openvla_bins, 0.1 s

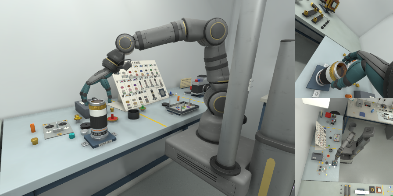R -172 10 554, 0 96 28, -95 9 -29, 64, tips 13 1 105, 20 77 105, 6 77 105. Base. Camera 314, 2 -96 -27

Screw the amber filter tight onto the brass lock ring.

128 127 128 129 94 119 202 128 128 128 128 128 128 128 128 128 128 128 128
